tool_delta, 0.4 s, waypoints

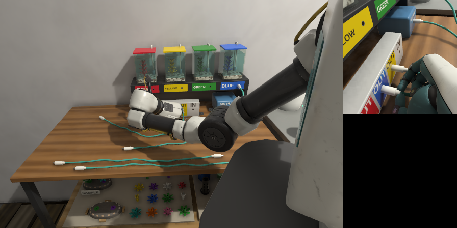R -13 440 798, -1 76 65, 100 0 2, 0, tips 16 37 105, 19 54 107, 6 44 63, -10 41 57, -22 41 52. Base. Camera 466, -2 48 88, 100 4 0

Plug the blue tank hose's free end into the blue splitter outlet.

R509500505500500499500t503510495i501489495m500500500r500502499l500500500 B500500500
